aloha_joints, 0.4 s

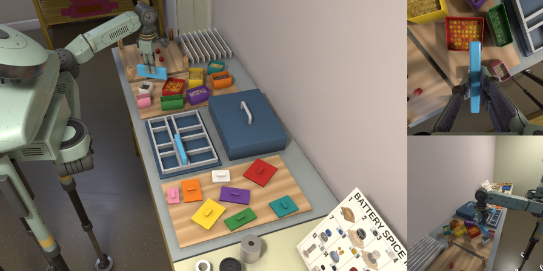R joints -107 107 82 75 75 102 47, 443 541 157, 0 0 -100, -29 -96 0, 16. Torso joints 606. Base. Camera 602 -815 1082, 3 71 -70, 100 -5 -1
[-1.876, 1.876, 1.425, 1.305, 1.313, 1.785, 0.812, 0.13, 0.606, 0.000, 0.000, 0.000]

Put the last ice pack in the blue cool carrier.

[-1.912, 1.868, 1.361, 1.521, 1.276, 1.788, 0.928, 0.00, 0.606, 0.000, 0.000, 0.000]
